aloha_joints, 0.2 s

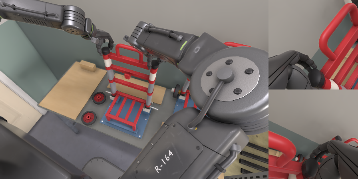R joints 128 20 -129 97 86 -64 92, 581 -97 454, -2 -1 -100, 95 -32 -1, 45, tips 12 11 105, 20 68 106, 5 68 105, -8 34 53, -18 34 47. L joints 128 38 -125 108 82 -53 63, 554 133 454, -2 0 -100, -99 16 2, 44, tips 13 -11 105, 20 -67 105, 5 -68 106, -8 -34 53, -19 -34 47. Torso joints 821. Base. Camera 162 -223 890, 50 27 -83, 47 -88 0
[2.227, 0.669, -2.180, 1.881, 1.434, -0.917, 1.106, 0.55, 0.013, -0.011, 0.105, 0.020, -0.067, 0.105, 0.005, -0.068, 0.106, -0.008, -0.034, 0.053, -0.019, -0.034, 0.047, 2.241, 0.349, -2.244, 1.687, 1.503, -1.110, 1.609, 0.55, 0.012, 0.011, 0.105, 0.020, 0.068, 0.106, 0.005, 0.068, 0.105, -0.008, 0.034, 0.053, -0.018, 0.034, 0.047, 0.821, 0.000, 0.000, 0.000]

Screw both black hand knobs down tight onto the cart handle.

[2.252, 0.472, -2.208, 1.829, 1.430, -1.246, 1.770, 0.55, 0.012, -0.011, 0.105, 0.020, -0.067, 0.105, 0.006, -0.068, 0.106, -0.008, -0.034, 0.054, -0.018, -0.034, 0.048, 2.163, 0.565, -2.145, 1.731, 1.520, -0.834, 0.922, 0.56, 0.012, 0.011, 0.105, 0.020, 0.068, 0.106, 0.005, 0.068, 0.105, -0.008, 0.034, 0.055, -0.018, 0.034, 0.049, 0.821, 0.000, 0.000, 0.000]
